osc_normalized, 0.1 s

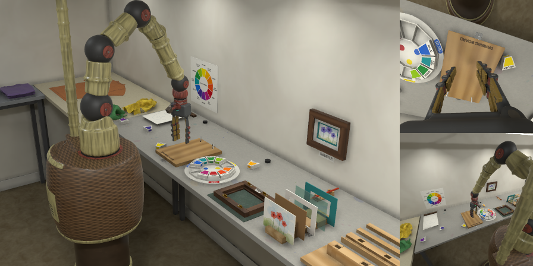R 474 173 923, 1 -1 -100, -44 90 -1, 56. Base. Camera -385 -1808 1846, 40 83 -38, 90 -44 0

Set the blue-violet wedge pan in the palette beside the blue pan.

[-0.017, 0.183, -0.003, -0.001, -0.001, -0.056, 0.15, 0.000, 0.000, 0.000]
